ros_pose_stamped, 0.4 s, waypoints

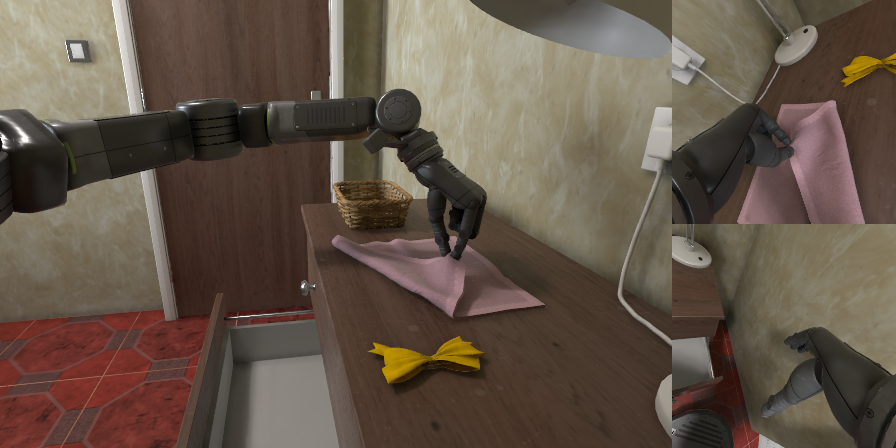R 364 65 1114, 0 0 -100, 100 0 0, 96, tips 15 -12 123, 21 106 124, 4 106 125, -13 107 122, -28 104 102. L 429 698 854, 3 0 -100, -100 1 -3, 0, tips 15 -38 125, 17 -55 126, 7 -44 65, -10 -41 58, -21 -40 52. Camera 619 141 1088, -56 76 -32, 81 59 -1
right_pose: {position: {x: 0.3640, y: 0.0649, z: 1.1141}, orientation: {x: -0.707, y: -0.707, z: 0.001, w: 0.000}}
right_gripper: {position: 0.0960}
right_thumb: {thumb_x: 0.0149, thumb_y: -0.0120, thumb_z: 0.1231}
right_index: {index_x: 0.0211, index_y: 0.1056, index_z: 0.1242}
right_middle: {middle_x: 0.0039, middle_y: 0.1063, middle_z: 0.1253}
right_ring: {ring_x: -0.0126, ring_y: 0.1067, ring_z: 0.1216}
right_little: {little_x: -0.0282, little_y: 0.1043, little_z: 0.1022}
left_pose: {position: {x: 0.4288, y: 0.6979, z: 0.8539}, orientation: {x: -0.705, y: 0.709, z: -0.010, w: 0.011}}
left_gripper: {position: 0.0000}
left_thumb: {thumb_x: 0.0150, thumb_y: -0.0375, thumb_z: 0.1253}
left_index: {index_x: 0.0170, index_y: -0.0545, index_z: 0.1264}
left_middle: {middle_x: 0.0065, middle_y: -0.0438, middle_z: 0.0647}
left_ring: {ring_x: -0.0097, ring_y: -0.0410, ring_z: 0.0576}
left_little: {little_x: -0.0214, little_y: -0.0403, little_z: 0.0525}

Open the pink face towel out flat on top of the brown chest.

right_pose: {position: {x: 0.3640, y: 0.0651, z: 1.1139}, orientation: {x: -0.707, y: -0.707, z: 0.000, w: 0.000}}
left_pose: {position: {x: 0.4230, y: 0.6927, z: 0.8637}, orientation: {x: -0.705, y: 0.709, z: -0.011, w: 0.010}}
left_thumb: {thumb_x: 0.0162, thumb_y: -0.0527, thumb_z: 0.1196}
left_index: {index_x: 0.0190, index_y: -0.0390, index_z: 0.1205}
left_middle: {middle_x: 0.0065, middle_y: -0.0448, middle_z: 0.0632}
left_ring: {ring_x: -0.0097, ring_y: -0.0418, ring_z: 0.0564}
left_little: {little_x: -0.0216, little_y: -0.0416, little_z: 0.0509}
